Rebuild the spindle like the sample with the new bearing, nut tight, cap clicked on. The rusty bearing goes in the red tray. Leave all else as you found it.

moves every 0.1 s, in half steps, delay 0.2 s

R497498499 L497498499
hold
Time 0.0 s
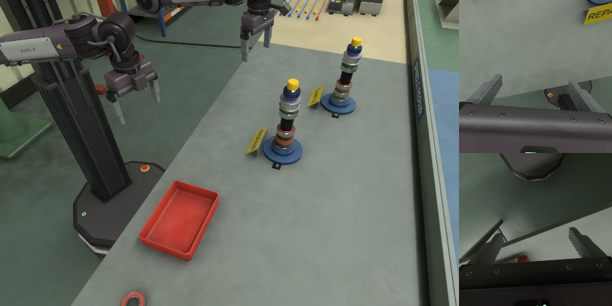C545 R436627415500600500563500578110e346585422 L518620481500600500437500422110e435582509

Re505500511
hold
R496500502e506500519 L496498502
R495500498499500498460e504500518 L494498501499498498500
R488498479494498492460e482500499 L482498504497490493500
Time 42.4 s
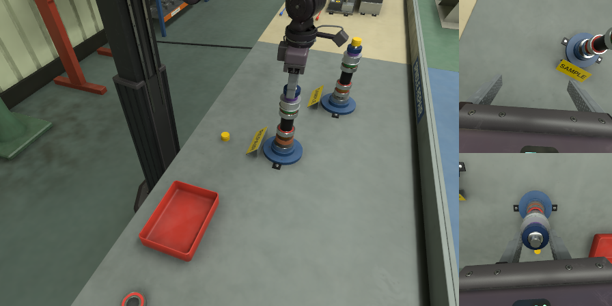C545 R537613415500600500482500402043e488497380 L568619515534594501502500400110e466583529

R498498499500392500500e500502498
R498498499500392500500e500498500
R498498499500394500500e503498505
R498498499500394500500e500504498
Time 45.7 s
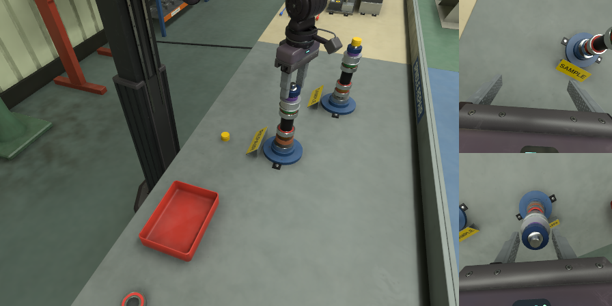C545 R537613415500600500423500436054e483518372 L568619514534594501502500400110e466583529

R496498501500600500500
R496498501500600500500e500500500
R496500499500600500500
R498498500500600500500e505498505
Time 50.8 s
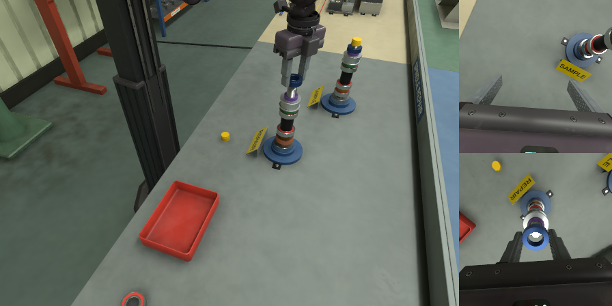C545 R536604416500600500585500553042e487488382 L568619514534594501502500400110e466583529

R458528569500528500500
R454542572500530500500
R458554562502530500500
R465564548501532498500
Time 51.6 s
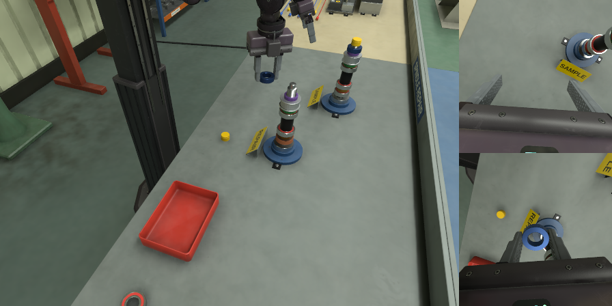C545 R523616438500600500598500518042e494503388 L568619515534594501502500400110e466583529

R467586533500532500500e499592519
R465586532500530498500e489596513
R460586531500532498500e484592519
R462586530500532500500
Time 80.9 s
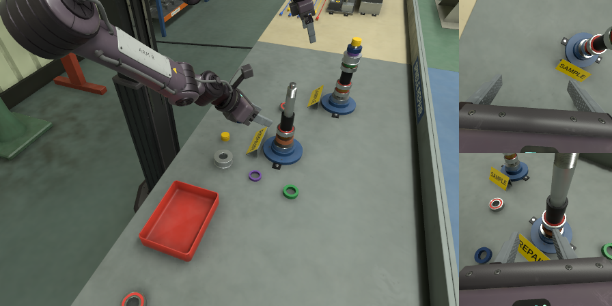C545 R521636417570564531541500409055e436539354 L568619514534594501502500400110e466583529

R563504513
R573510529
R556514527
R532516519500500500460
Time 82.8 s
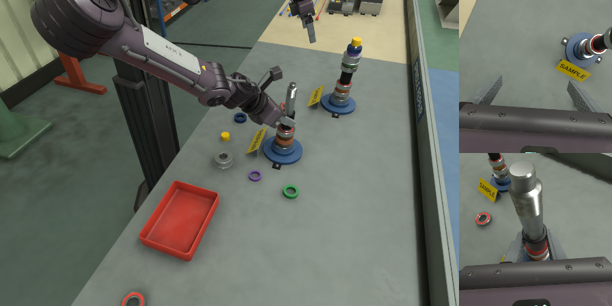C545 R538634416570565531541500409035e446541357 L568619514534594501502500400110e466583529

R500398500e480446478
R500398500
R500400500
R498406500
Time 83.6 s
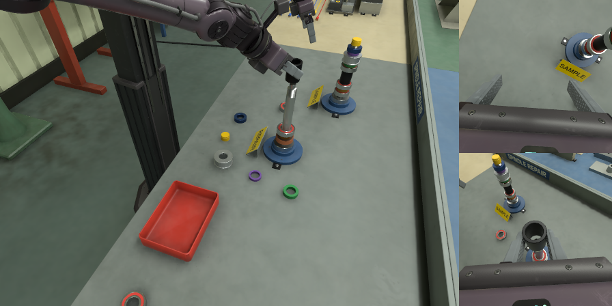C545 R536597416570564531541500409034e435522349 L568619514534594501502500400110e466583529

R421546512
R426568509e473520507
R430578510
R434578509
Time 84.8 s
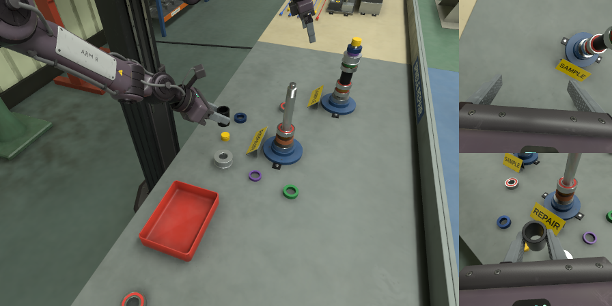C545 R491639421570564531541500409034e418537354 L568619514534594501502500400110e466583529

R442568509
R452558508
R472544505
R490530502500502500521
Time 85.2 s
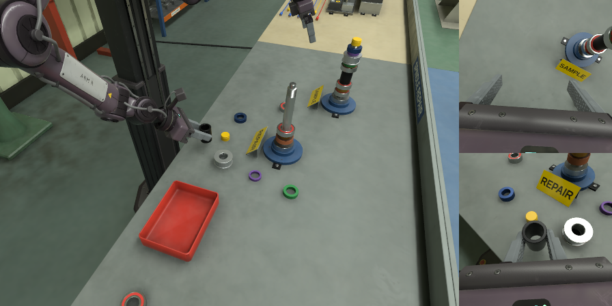C545 R479654422570564531541500409034e416548359 L568619514534594501502500400110e466583529

R499514502
R500502500
hold
hold
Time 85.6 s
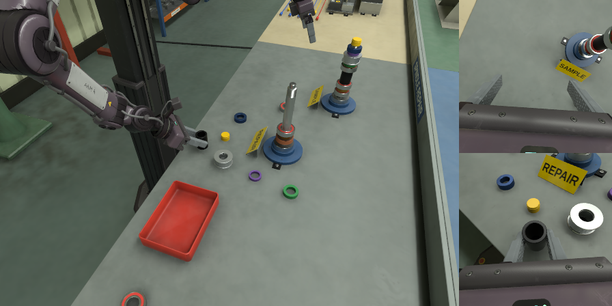C545 R476661422570564531540500408037e417553362 L568619514534594501502500400110e466583529

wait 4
R499500502
R501500504
hold
hold
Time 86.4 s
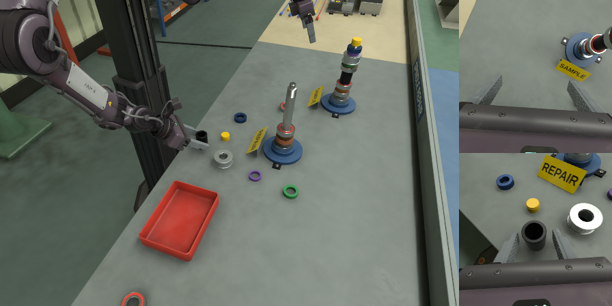C545 R476661422570564531540500408055e417553362 L568619514534594501502500400110e466583529

hold
R511484510500498500515
R524466514
R546454511
R567450504
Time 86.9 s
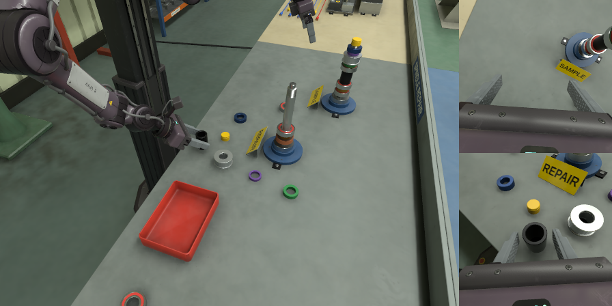C545 R476661423570564531540500409055e417553362 L568619514534594501502500400110e466583529

R580456492
R585468478
R587474470e536482487
R587474468
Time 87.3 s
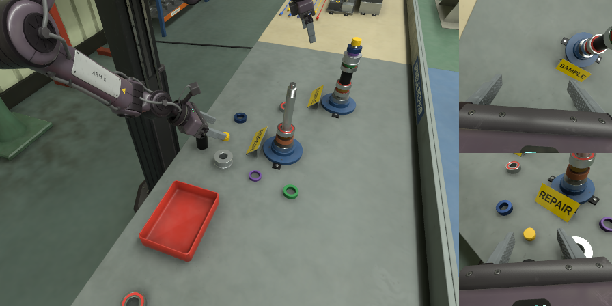C545 R491650423570564531541500409070e420548359 L568619514534594501502500400110e466583529

R587474470
R585476470
R586480474
R587486484
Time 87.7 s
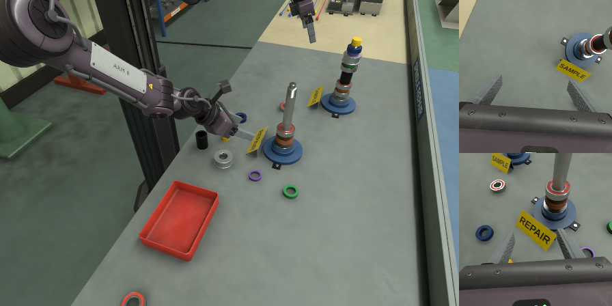C545 R511644416570564532541500409070e427544356 L568619514534594501502500400110e466583529

R583498503
R575510520
R553516522
R529516515
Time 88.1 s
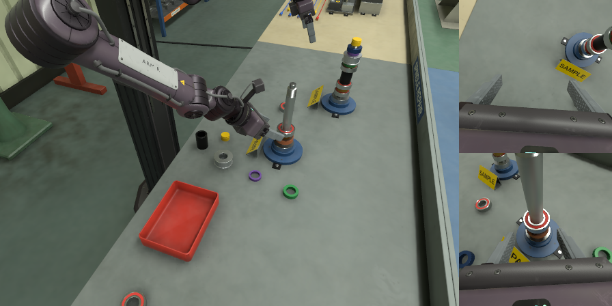C545 R530642413570564532541500409070e437545357 L568619514534594501502500400110e466583529

R510508508
R501500504500502500460
R498498500500502500460
R498500500500500500460
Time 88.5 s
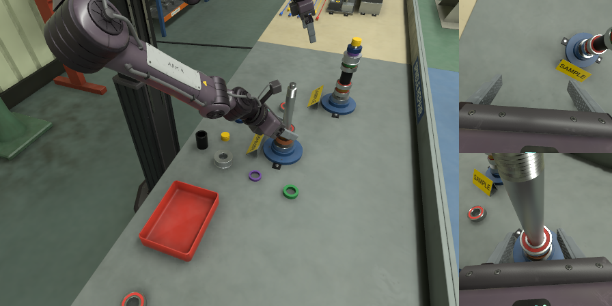C545 R539645416570564532541500409070e444549361 L568619514534594501502500400110e466583529

hold
R499500502500500500460
R499498502500500498460
R499498502500500498490
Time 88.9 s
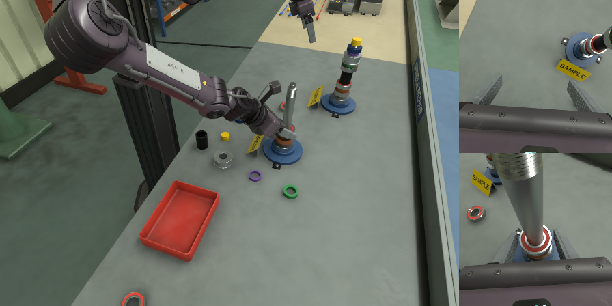C545 R538645416570564531540501409052e444550361 L568619514534594501502500400110e466583529

R499498502500500500490
R499498502500500500490
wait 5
R499490502
R500480502
R501468504e503482489
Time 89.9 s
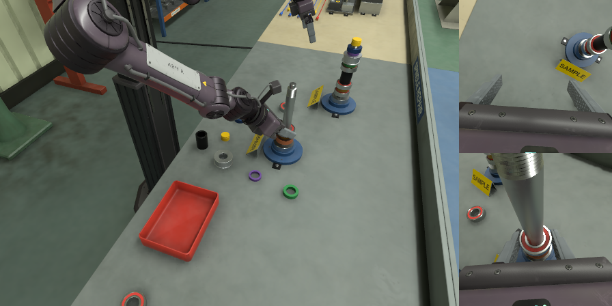C545 R538645416570564531540500409050e444550361 L568619514534594501502500400110e466583529

R501458504
R501456504
R499452502
R499452502
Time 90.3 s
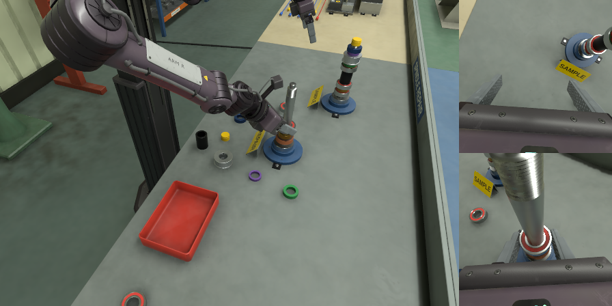C545 R538641416569565531540500408050e444547360 L568619514534594501502500400110e466583530

R499458502
R499462502
R498462500
R498462500
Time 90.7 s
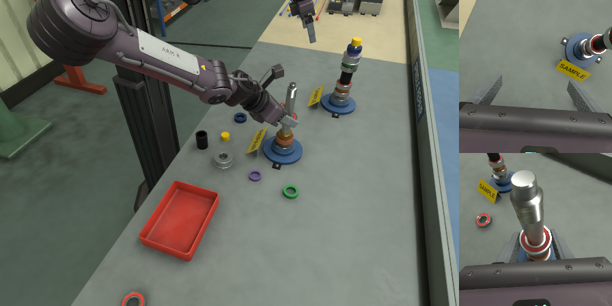C545 R538634416569565531540500408050e442543357 L568619514534594501502500400110e466583530

R498464500
R499464502
R499464502
R499464502
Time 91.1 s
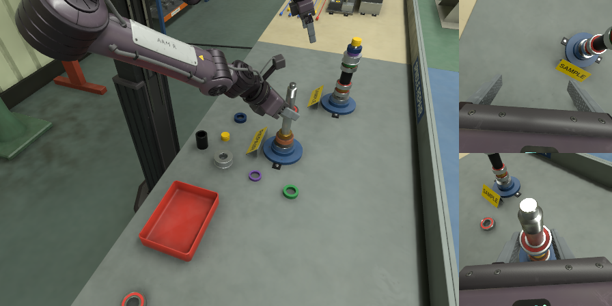C545 R539628416569565531540500409050e441541355 L568619514534594501502500400110e466583530

R499464502
R498464500
R499464502
R499464502
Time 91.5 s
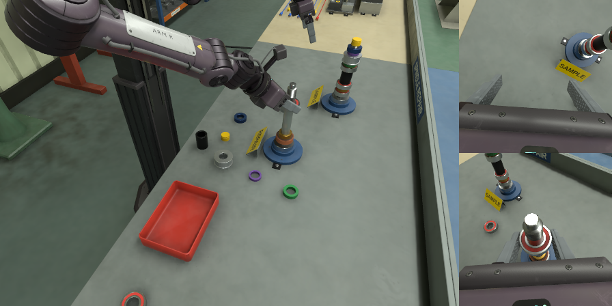C545 R539622416569565531540500409050e439538354 L568619514534594501502500400110e466583529

R499462502
R498464500
R499464502
R499464502
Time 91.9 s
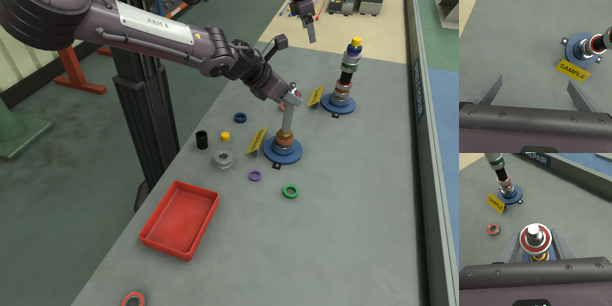C545 R539616416569565531540501409050e438535353 L568619514534594501502500400110e466583529

R499466502500500498500
R499468502
R499462502
R499460502
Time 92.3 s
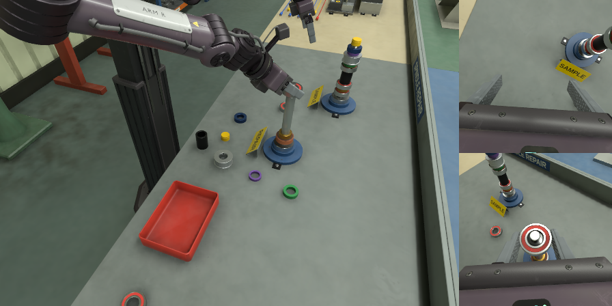C545 R539611416569565531540500409050e437533352 L568619514534594501502500400110e466583529

R496462501
R487478499e497484497
R496484499e503486497
R500494498
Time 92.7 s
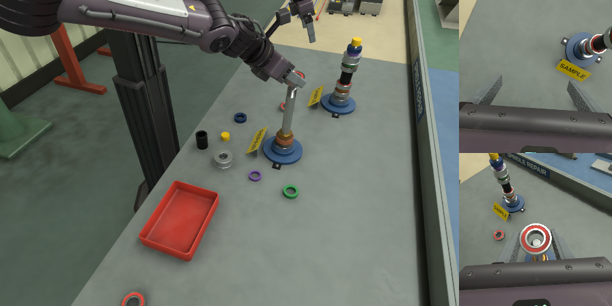C545 R539603417570564531540500409050e435530351 L567619515534594501502500400110e466583529

hold
hold
hold
hold
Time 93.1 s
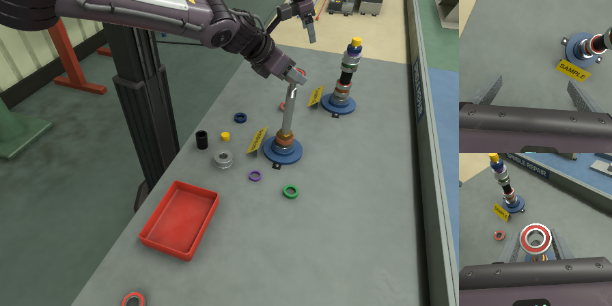C545 R539601416570564531540500409050e435528350 L568619514534594501502500400110e466583529

hold
R496498501
hold
hold
hold
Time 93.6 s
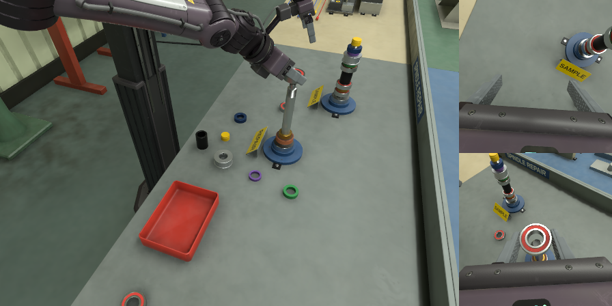C545 R538601416570564531540500409050e435528350 L568619514534594501502500400110e466583529

R514492490500502500500
R533486475500504500500
R551496458500506500500
R558514444500508500500
R549538440500510498500
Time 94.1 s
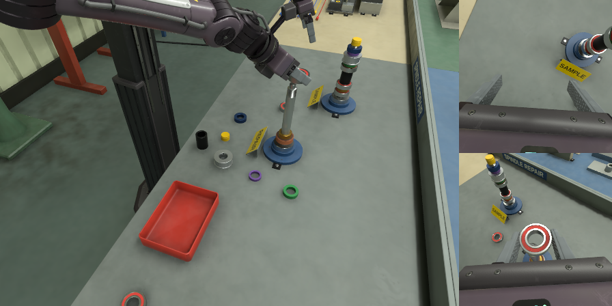C545 R542600413570564530539500408050e436527350 L568619514534594501502500400110e466583529

R531564445500512498500
R518578450500512500500
R511584454500510500500
R507588461500508498500
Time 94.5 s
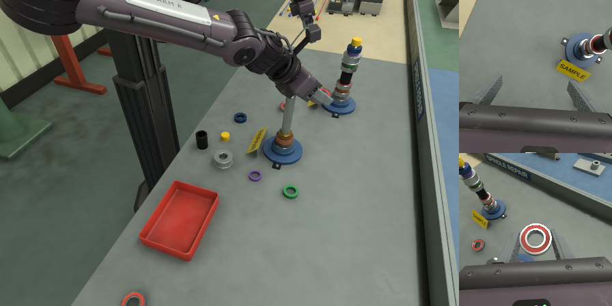C545 R553609401572564525532500405050e441531352 L568619514534594501502500400110e466583529

R504592468500510498500
R498594478498510500500e528544528
R493596487498508500500
R493596489500508500500
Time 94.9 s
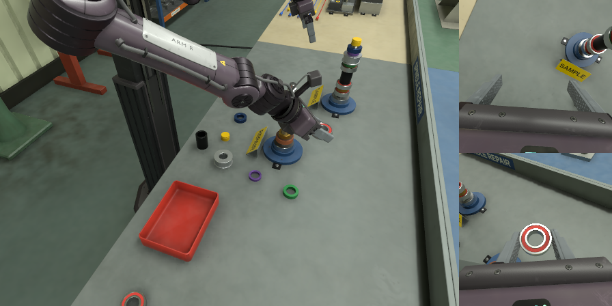C545 R556629391574564520525500403050e445540356 L568619514534594501502500400110e466583529

R495596487500510500500
R496586484500510500500
R498576486500508500500
R499554490
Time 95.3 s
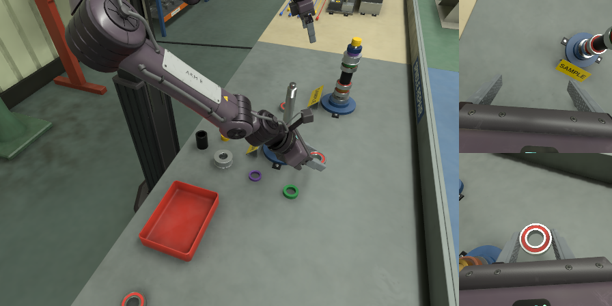C545 R555651388575564515519500402050e451552365 L568619514534594501502500400110e466583529

R498532499498500500521
R498512500
R498502500500500500500
hold
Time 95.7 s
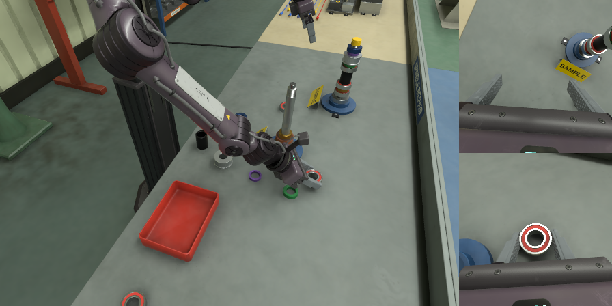C545 R555664385576564512516500401050e455560373 L568619514534594501502500400110e466583529

hold
hold
hold
hold
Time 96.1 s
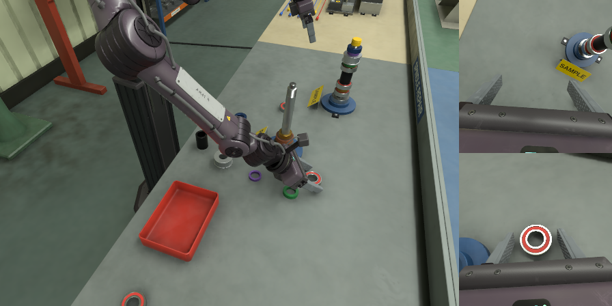C545 R555664385576564512516500401071e455560374 L568619514534594501502500400110e466583529

R480480501500498500500
R459460502500494500486
R437448512500492500500
R421446528500488500500
R417454548500486498500
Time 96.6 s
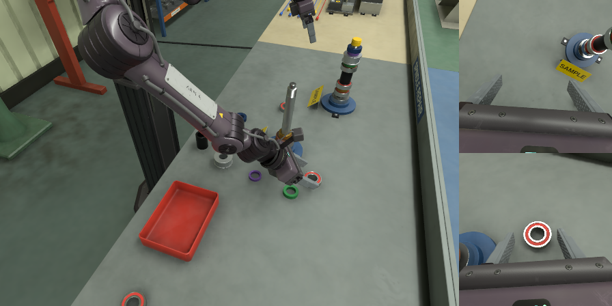C545 R549659386575565514518500402071e451557369 L568619514534594501502500400110e466583529

R417468564500486498500
R422476574502486500500
R432480575502486500500e474486488
R466484569500488500500
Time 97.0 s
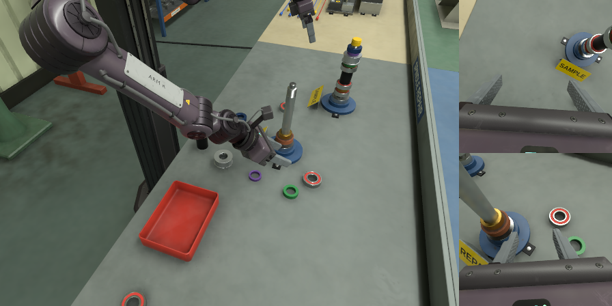C545 R531650397574564521528499404057e437548359 L568619514534594501502500400110e466583529

R507486558500488500500
R543488549500488500500
R566490539500490500500
R556500527500494500500
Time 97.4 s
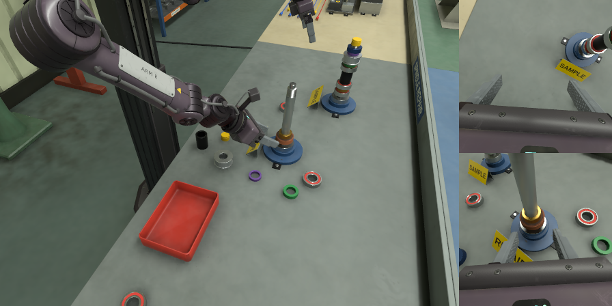C545 R527647411571564528537500407057e436547358 L568619514534594501502500400110e466583530

R533508516500498500460
R513508509500500500460
R503502503500500500460
R498500500
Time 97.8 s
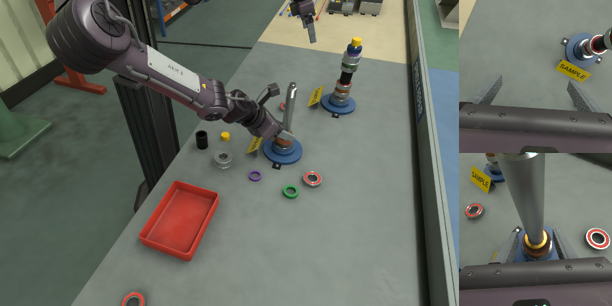C545 R538647416570564531540500409057e444550361 L568619514534594501502500400110e466583530

R498500500500500500460
hold
hold
hold
hold
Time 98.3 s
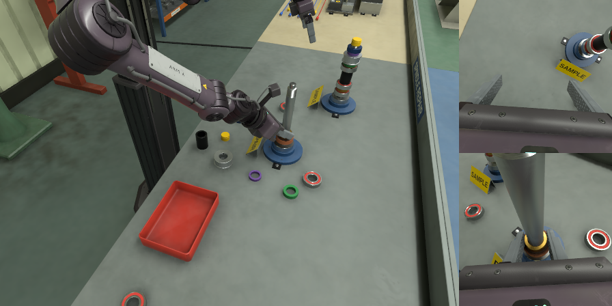C545 R538647416570564531540500409036e445550362 L568619514534594501502500400110e466583529

R499476502
R499450502
R499422502
R499404502
R499398502e480448472
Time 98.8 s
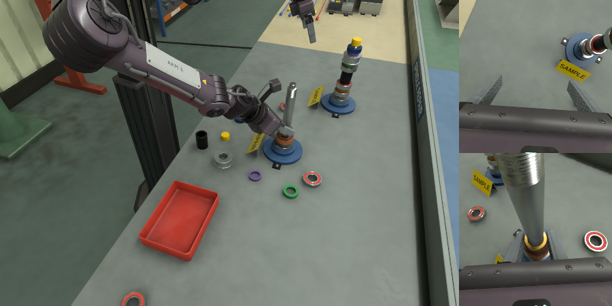C545 R538643416570565531540500409036e444548360 L568619514534594501502500400110e466583529

R499398502e481450476
R499400502e480450478
R499400502
R498406500
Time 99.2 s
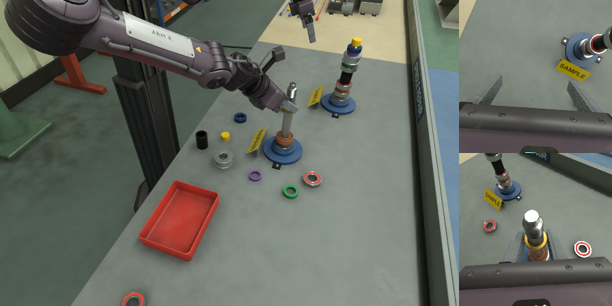C545 R538621416570564531540500409036e439537354 L568619514534594501502500400110e466583529

R497420495
R492452475
R486484452
R480514431
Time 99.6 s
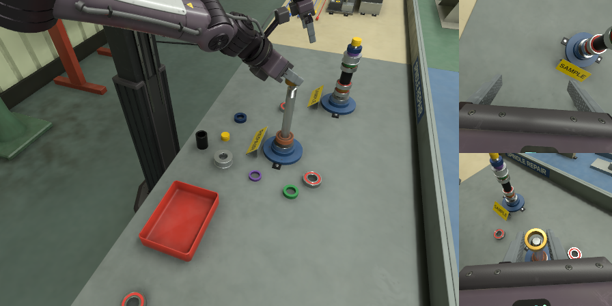C545 R538601416570564531540500409036e434527350 L568619514534594501502500400110e466583529

R475538418
R474562424
R477576436
R479582443
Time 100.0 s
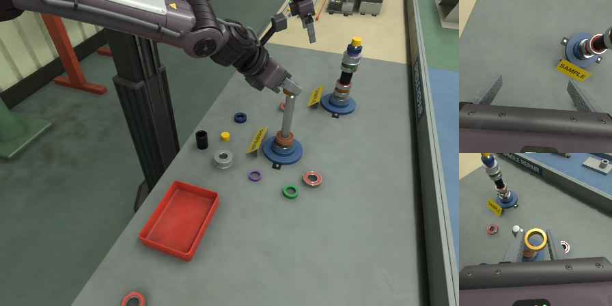C545 R534603401570564531541500409036e424524349 L568619514534594501502500400110e466583529

R480584445e511520503
R477584444e517522504
R479582443
R477582444
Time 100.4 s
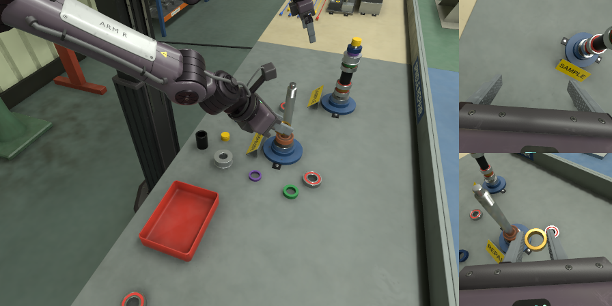C545 R529621387570564531541500409036e424528350 L568619514534594501502500400110e466583529

R477582444
R478584446
R479586452
R483584459
